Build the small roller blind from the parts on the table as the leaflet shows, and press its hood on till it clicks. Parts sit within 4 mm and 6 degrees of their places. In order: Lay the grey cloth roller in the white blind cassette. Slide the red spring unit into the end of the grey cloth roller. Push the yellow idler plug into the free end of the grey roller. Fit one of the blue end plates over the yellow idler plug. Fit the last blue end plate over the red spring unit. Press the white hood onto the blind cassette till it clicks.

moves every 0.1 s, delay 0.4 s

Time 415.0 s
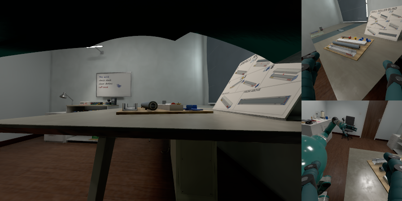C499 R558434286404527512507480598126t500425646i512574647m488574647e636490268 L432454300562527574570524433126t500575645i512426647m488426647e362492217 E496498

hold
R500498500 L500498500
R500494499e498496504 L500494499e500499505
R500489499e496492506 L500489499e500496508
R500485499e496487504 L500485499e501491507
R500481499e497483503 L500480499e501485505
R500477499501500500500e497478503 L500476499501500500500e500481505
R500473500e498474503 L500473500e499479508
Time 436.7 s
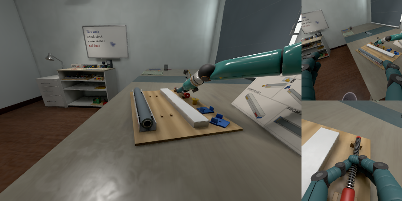C522 R546549417478556580588476542000t500491644i512501642m488515646e601497311 L410446260526527593591524467126t500575645i512426647m488426647e378491166 E472521

R499459500t500511495i500499500m500484494
R499461500t500513494i500498499m500482493
R499469500t500516492i500496498m500480492
R500483500m500480491
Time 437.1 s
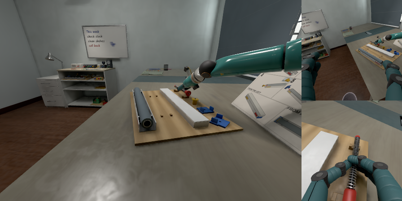C522 R547544417478556580588476541000t500492644i512500642m488516647e603494311 L411446260526527593591524467126t500575645i512426647m488426647e378491166 E472521

Rt500517492i500495498m500479491
R500500500t500516492
hold
hold
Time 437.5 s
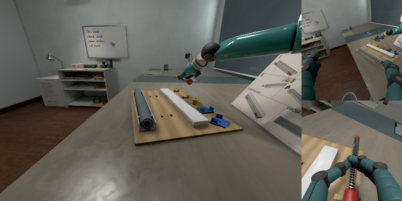C522 R546527417478556580588475541000t500492644i512500642m488516647e606484312 L411446260526527593591524467126t500575645i512426647m488426647e378491166 E472521

B499502498
B499504496
B499507493
B499510489
R499500500 B498513486
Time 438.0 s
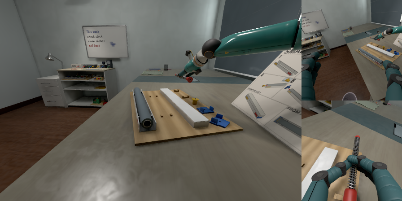C522 R546527417478556580588476541000t500492644i512499642m488516647e606484312 L410446260526527593591524467126t500575645i512426647m488426647e378491166 E472521

B498516483
B498519481
B497522478
B497524475
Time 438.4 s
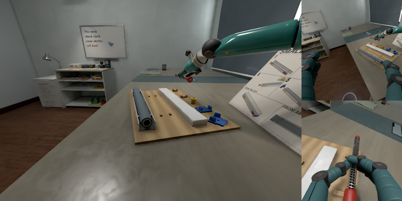C522 R546527417478556580588476541000t500492644i512499642m488516647e605484312 L411446260526527593591524467126t500575645i512426647m488426647e378491166 E472521

B497526472
Rm500478490 B496528470
B496530468
B496532466
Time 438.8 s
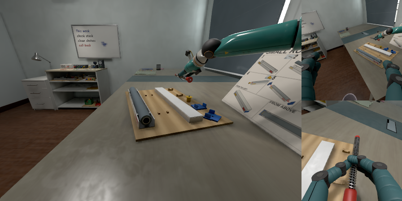C522 R546527417478556580588476542000t500492644i512499642m488516647e605484310 L411446260526527593591524467126t500575645i512426647m488426647e376491166 E472521

B496533465
B496535463
B496537462
B496538460
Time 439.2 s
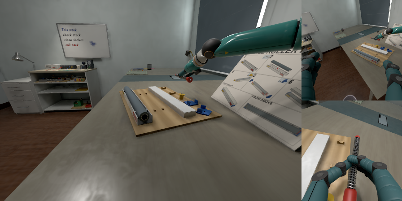C522 R546527417478556580588476542000t500492644i512499642m488516647e605484310 L411446260526527593591524467126t500575645i512426647m488426647e376491167 E472521

B496538460
B495538459
B495539459
B495540458
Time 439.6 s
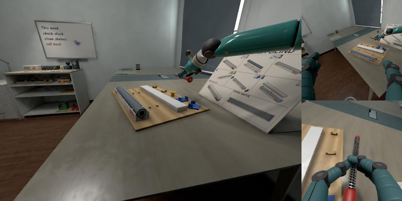C522 R546527417478556580588476542000t500492644i512499642m488516647e605484309 L411446260526527593591524467126t500575645i512426647m488426647e376491167 E472521

B496540458
B496539459
B496538460
B496537461
